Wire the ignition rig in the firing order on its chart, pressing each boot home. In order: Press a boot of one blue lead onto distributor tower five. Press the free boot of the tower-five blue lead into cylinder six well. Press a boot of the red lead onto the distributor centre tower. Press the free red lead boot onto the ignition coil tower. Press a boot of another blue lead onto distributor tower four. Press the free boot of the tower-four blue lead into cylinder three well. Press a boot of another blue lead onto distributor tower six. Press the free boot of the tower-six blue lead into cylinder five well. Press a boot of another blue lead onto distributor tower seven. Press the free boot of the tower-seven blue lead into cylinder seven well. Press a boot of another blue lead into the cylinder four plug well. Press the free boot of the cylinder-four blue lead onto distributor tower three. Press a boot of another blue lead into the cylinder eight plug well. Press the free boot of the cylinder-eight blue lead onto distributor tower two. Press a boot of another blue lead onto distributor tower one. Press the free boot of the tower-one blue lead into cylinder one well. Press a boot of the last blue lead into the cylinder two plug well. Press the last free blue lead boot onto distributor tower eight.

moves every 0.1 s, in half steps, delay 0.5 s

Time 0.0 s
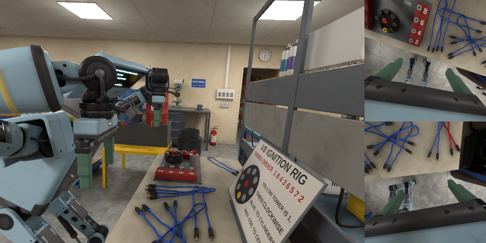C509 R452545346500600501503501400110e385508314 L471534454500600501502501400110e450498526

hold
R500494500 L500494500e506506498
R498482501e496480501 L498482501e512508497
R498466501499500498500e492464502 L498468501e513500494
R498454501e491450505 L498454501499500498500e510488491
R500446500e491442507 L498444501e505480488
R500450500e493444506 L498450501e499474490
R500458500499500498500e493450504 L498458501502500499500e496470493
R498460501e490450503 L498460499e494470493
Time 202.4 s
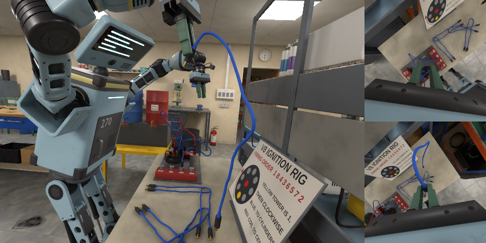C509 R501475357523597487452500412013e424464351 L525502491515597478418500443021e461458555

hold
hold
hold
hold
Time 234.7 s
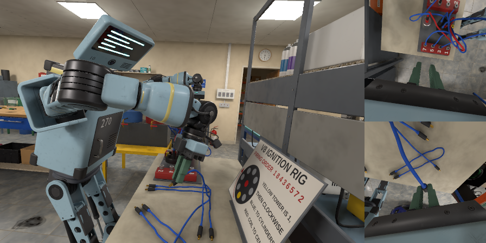C509 R497559375474595485549500413014e443495350 L525525561496597474401500516021e452480593

R506404515513510472500e470472488
R502406514514512467500e462474483
R502408514512512468500
R504402513511512466500
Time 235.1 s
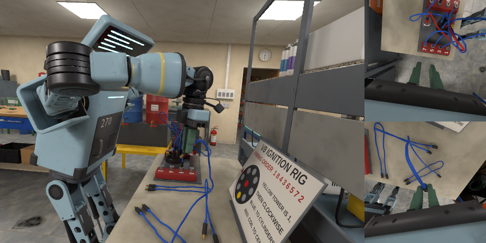C509 R503538382493600496544500410014e439487349 L525525561496597474401500516021e452480593

R504410513512512468500
R504408515512510468500
R504408513510510468500e474478497
R503422512506508478500e480474503
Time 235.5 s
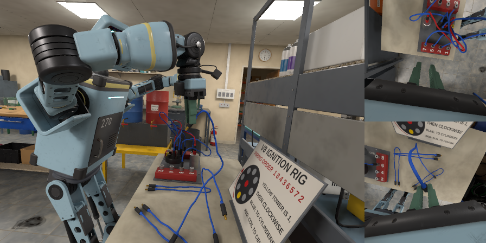C509 R505517386513599505538500407014e432481346 L525525561496597474401500516021e452480593

R501440510503504489500
R502468506
hold
hold
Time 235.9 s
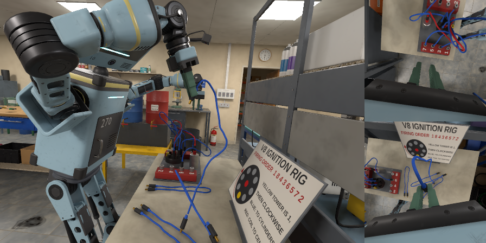C509 R506496389538592511529500404014e426477344 L525525561496597474401500516021e452480593

hold
hold
L500500500
hold
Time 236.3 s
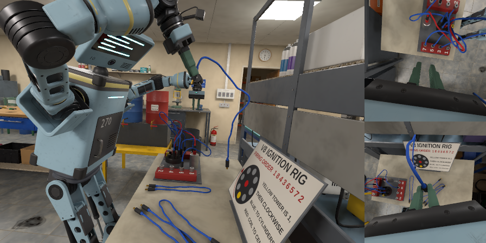C509 R506482392548587513526500403014e424472346 L525525561496597474401500516021e452480593

hold
hold
hold
hold
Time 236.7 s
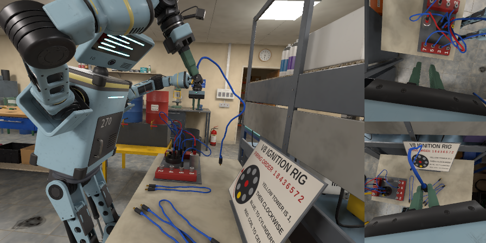C509 R506482391548587513526500403014e424472346 L525525561496597474401500516021e452480593

hold
hold
hold
hold
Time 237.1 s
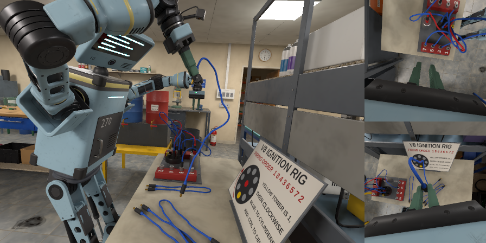C509 R506483391548587513526500403014e424472346 L525525561496597474401500516021e452480593

hold
hold
hold
hold
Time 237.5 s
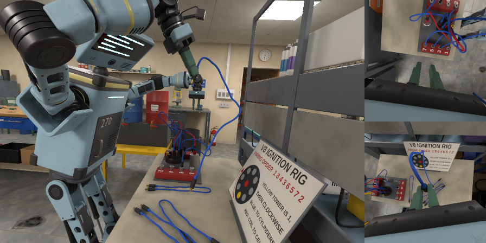C509 R506483391548587513526500403014e424472346 L525525561496597474401500516021e452480593

hold
hold
hold
hold
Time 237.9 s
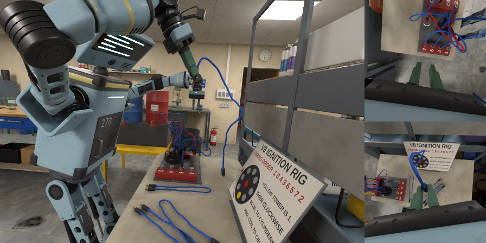C509 R506483391548587513526500403014e424472346 L525525561496597474401500516021e452480593

hold
hold
hold
hold
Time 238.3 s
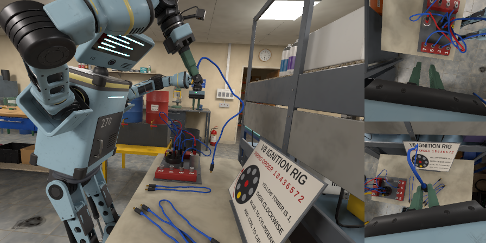C509 R506483391548587513526500403014e424472346 L525525561496597474401500516021e452480593

hold
hold
hold
hold
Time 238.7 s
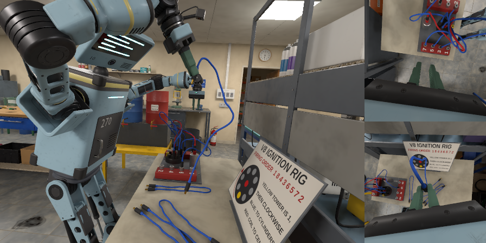C509 R506483391548587513526500403014e424472346 L525525561496597474401500516021e452480593

hold
hold
hold
hold
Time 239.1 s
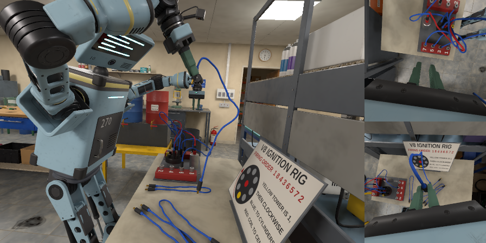C509 R506483391548587513526500403013e424472346 L525525561496597474401500516021e452480593

hold
hold
hold
hold
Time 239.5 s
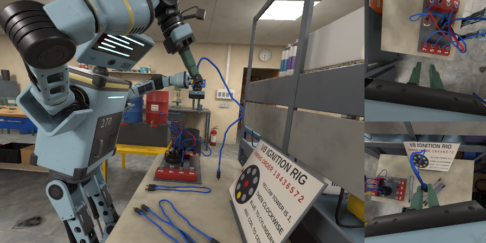C509 R506483391548587513526500403013e424472346 L525525561496597474401500516021e452480593

hold
hold
hold
hold
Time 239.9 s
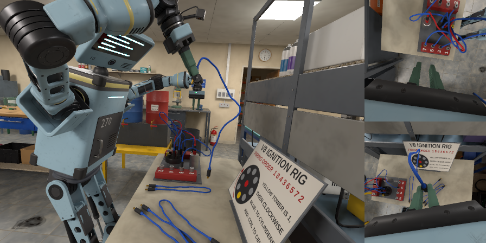C509 R506483391548587513526500403013e424472346 L525525561496597474401500516021e452480593

hold
hold
hold
hold
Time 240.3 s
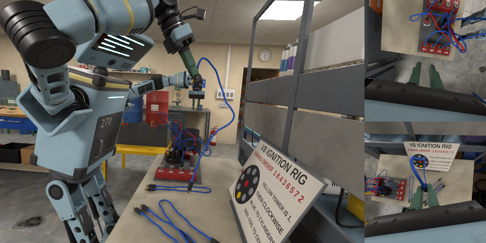C509 R506483391548587513526500403013e424472346 L525525561496597474401500516021e452480593

hold
hold
hold
hold
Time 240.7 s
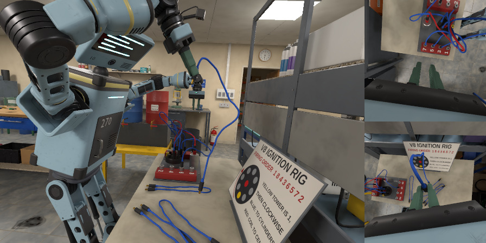C509 R506483391548587513526500403013e424472346 L525525561496597474401500516021e452480593

hold
hold
hold
hold
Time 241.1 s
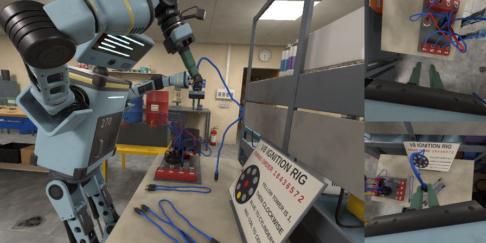C509 R506483391548587513526500403013e424472346 L525525561496597474401500516021e452480593

hold
hold
hold
hold
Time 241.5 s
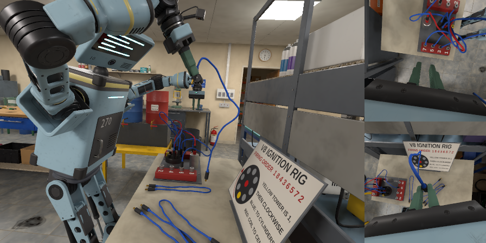C509 R506483391548587513526500403013e424472346 L525525561496597474401500516021e452480593

hold
hold
hold
hold
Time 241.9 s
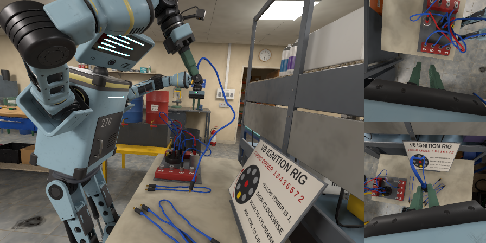C509 R506483391548587513526500403013e424472346 L525525561496597474401500516021e452480593

hold
hold
hold
hold
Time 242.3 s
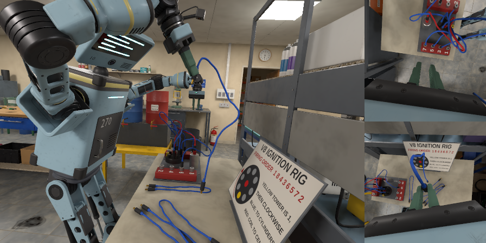C509 R506483391548587513526500403013e424472346 L525525561496597474401500516021e452480593

hold
hold
hold
hold
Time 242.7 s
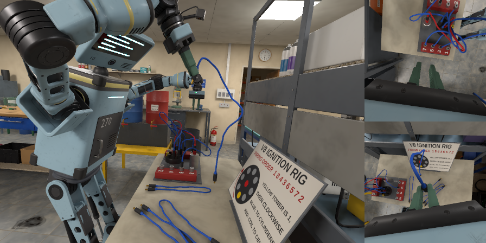C509 R506483391548587513526500403013e424472346 L525525561496597474401500516021e452480593

hold
hold
hold
hold
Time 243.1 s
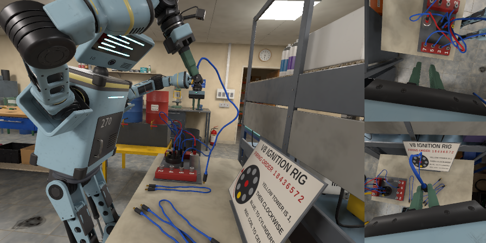C509 R506483391548587513526500403013e424472346 L525525561496597474401500516021e452480593

hold
hold
hold
hold
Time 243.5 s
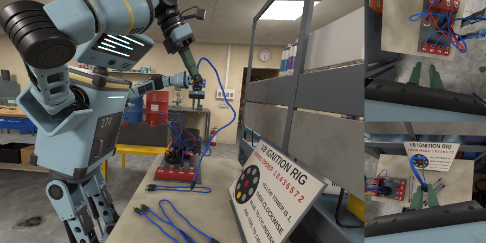C509 R506483391548587513526500403013e424472346 L525525561496597474401500516021e452480593

hold
hold
hold
hold
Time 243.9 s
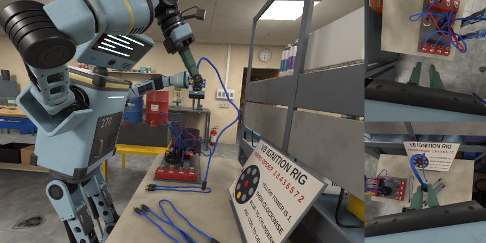C509 R506483391548587513526500403013e424472346 L525525561496597474401500516021e452480593

hold
hold
hold
hold
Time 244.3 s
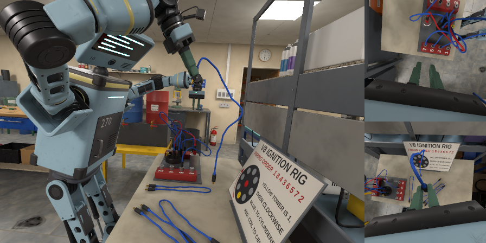C509 R506483391548587513526500403013e424472346 L525525561496597474401500516021e452480593

hold
hold
hold
hold
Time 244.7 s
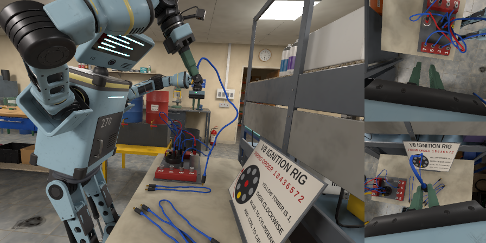C509 R506483391548587513526500403013e424472346 L525525561496597474401500516021e452480593

hold
hold
hold
hold
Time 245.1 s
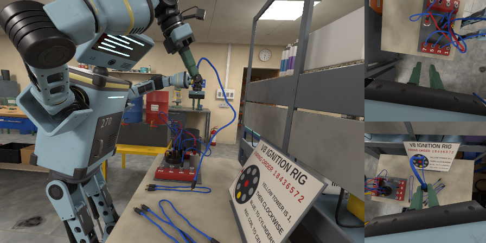C509 R506483391548587513526500403013e424472346 L525525561496597474401500516021e452480593

hold
hold
hold
hold
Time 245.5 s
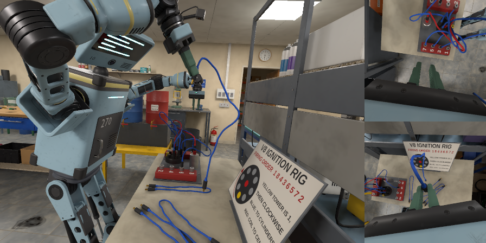C509 R506483391548587513526500403013e424472346 L525525561496597474401500516021e452480593

hold
hold
hold
hold
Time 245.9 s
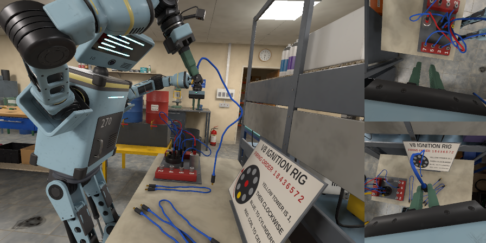C509 R506483391548587513526500403013e424472346 L525525561496597474401500516021e452480593

hold
hold
hold
hold
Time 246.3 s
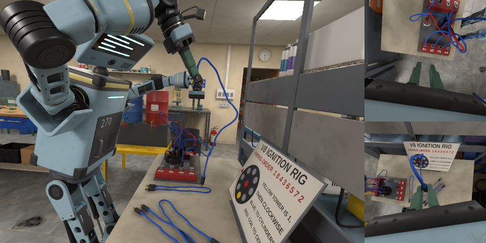C509 R506483391548587513526500403013e424472346 L525525561496597474401500516021e452480593

hold
hold
hold
hold
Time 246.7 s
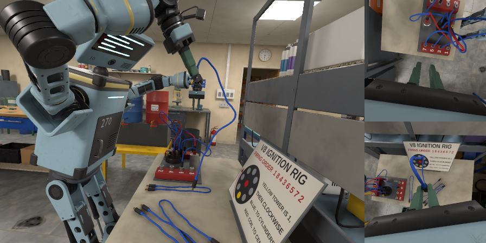C509 R506483391548587513526500403013e424472346 L525525561496597474401500516021e452480593

hold
hold
hold
hold
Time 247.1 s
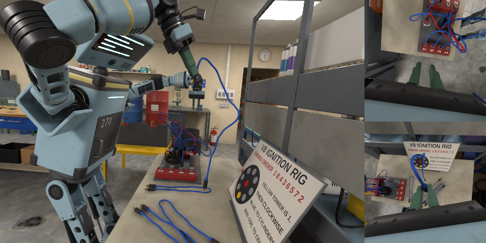C509 R506483391548587513526500403013e424472346 L525525561496597474401500516021e452480593

hold
hold
hold
hold
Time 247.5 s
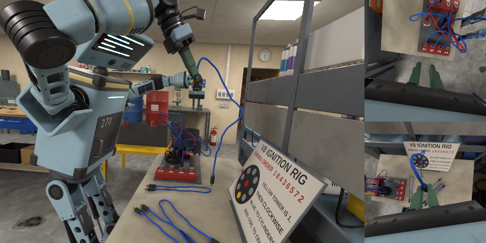C509 R506483391548587513526500403013e424472346 L525525561496597474401500516021e452480593

hold
hold
hold
hold
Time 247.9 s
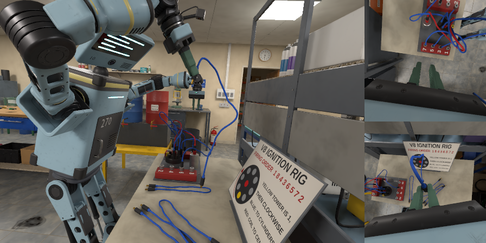C509 R506483391548587513526500403013e424472346 L525525561496597474401500516021e452480593

hold
hold
hold
hold
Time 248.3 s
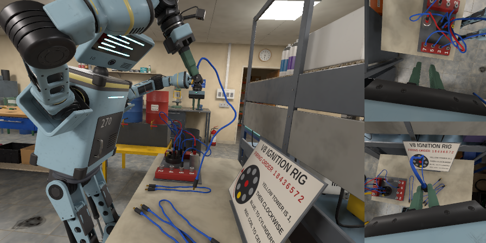C509 R506483391548587513526500403013e424472346 L525525561496597474401500516021e452480593

hold
hold
hold
hold
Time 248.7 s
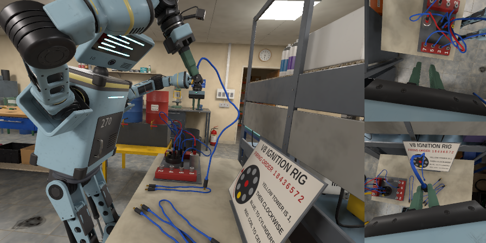C509 R506483391548587513526500403013e424472346 L525525561496597474401500516021e452480593

hold
hold
hold
hold
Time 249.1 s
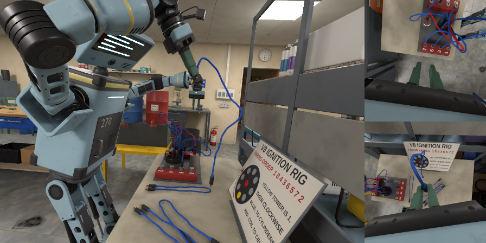C509 R506483391548587513526500403013e424472346 L525525561496597474401500516021e452480593

hold
hold
hold
hold
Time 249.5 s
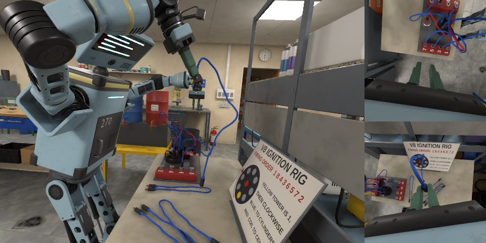C509 R506483391548587513526500403013e424472346 L525525561496597474401500516021e452480593

hold
hold
hold
hold
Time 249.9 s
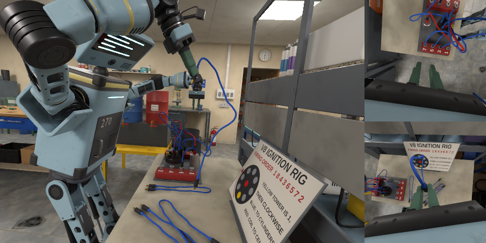C509 R506483391548587513526500403013e424472346 L525525561496597474401500516021e452480593

hold
hold
hold
hold
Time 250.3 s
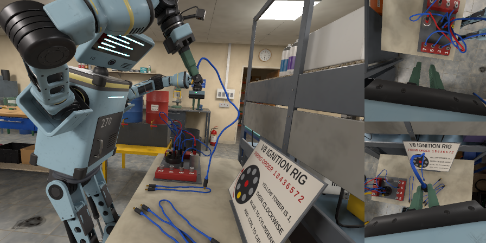C509 R506483391548587513526500403013e424472346 L525525561496597474401500516021e452480593

hold
hold
hold
hold
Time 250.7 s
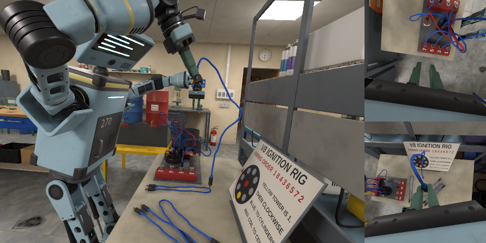C509 R506483391548587513526500403013e424472346 L525525561496597474401500516021e452480593

hold
hold
hold
hold
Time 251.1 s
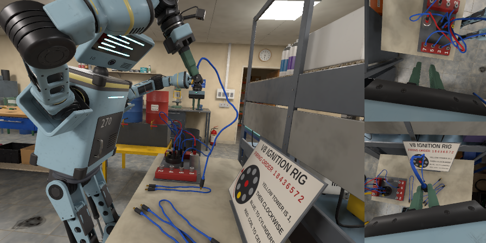C509 R506483391548587513526500403013e424472346 L525525561496597474401500516021e452480593

hold
hold
hold
hold
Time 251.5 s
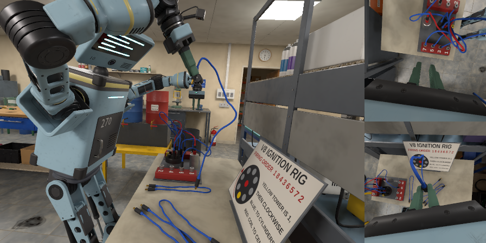C509 R506483391548587513526500403013e424472346 L525525561496597474401500516021e452480593

hold
hold
hold
hold
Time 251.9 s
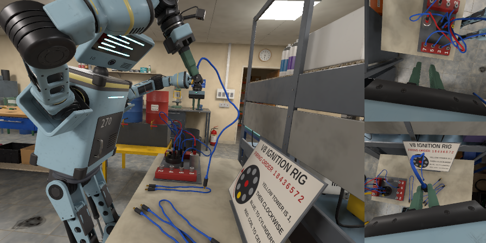C509 R506483391548587513526500403013e424472346 L525525561496597474401500516021e452480593

hold
hold
hold
hold
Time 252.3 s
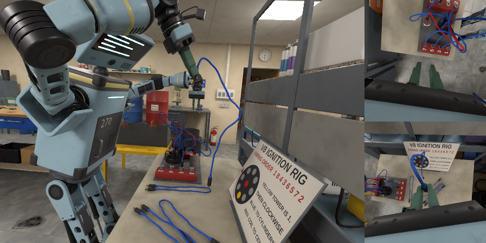C509 R506483391548587513526500403013e424472346 L525525561496597474401500516021e452480593

hold
hold
hold
hold
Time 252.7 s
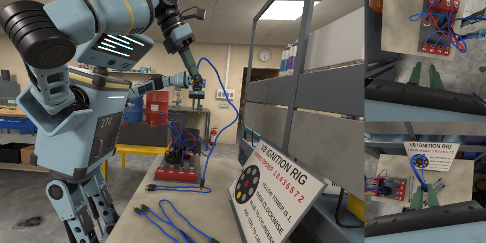C509 R506483391548587513526500403013e424472346 L525525561496597474401500516021e452480593

hold
hold
hold
hold
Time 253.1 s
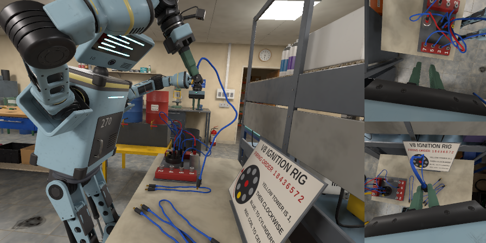C509 R506483391548587513526500403013e424472346 L525525561496597474401500516021e452480593

hold
hold
R495526505501502498500
R489556511
